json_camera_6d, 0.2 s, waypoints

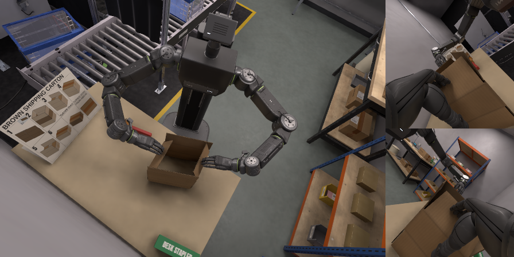R -192 93 1030, 20 54 82, 96 7 -28, 81, tips 12 -10 103, 18 89 104, 3 88 105, -11 86 103, -23 87 86. L 93 171 1046, -54 32 78, 82 43 39, 81, tips 13 11 103, 18 -84 106, 3 -89 105, -11 -90 102, -24 -88 86. Base. Camera 1972, 18 -47 -87
{"right": {"position": [-0.192, 0.093, 1.030], "rotation": [0.204, -0.842, 0.499, 0.958, 0.068, -0.278], "gripper": 0.081, "thumb": [0.012, -0.010, 0.103], "index": [0.018, 0.089, 0.104], "middle": [0.003, 0.088, 0.105], "ring": [-0.011, 0.086, 0.103], "little": [-0.023, 0.087, 0.086]}, "left": {"position": [0.093, 0.171, 1.046], "rotation": [0.209, -0.845, 0.492, 0.818, 0.427, 0.386], "gripper": 0.081, "thumb": [0.013, 0.011, 0.103], "index": [0.018, -0.084, 0.106], "middle": [0.003, -0.089, 0.105], "ring": [-0.011, -0.090, 0.102], "little": [-0.024, -0.088, 0.086]}, "base": [0.000, 0.000, 0.000]}

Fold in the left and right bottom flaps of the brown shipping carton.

{"right": {"position": [-0.173, 0.110, 1.052], "rotation": [0.204, -0.843, 0.498, 0.978, 0.155, -0.137], "gripper": 0.081, "thumb": [0.013, -0.009, 0.104], "index": [0.018, 0.089, 0.104], "middle": [0.004, 0.090, 0.105], "ring": [-0.011, 0.091, 0.102], "little": [-0.024, 0.088, 0.086]}, "left": {"position": [0.065, 0.177, 1.065], "rotation": [0.209, -0.845, 0.492, 0.897, 0.366, 0.247], "gripper": 0.080, "thumb": [0.013, 0.011, 0.104], "index": [0.018, -0.092, 0.103], "middle": [0.003, -0.090, 0.105], "ring": [-0.011, -0.091, 0.102], "little": [-0.024, -0.088, 0.086]}, "base": [0.000, 0.000, 0.000]}
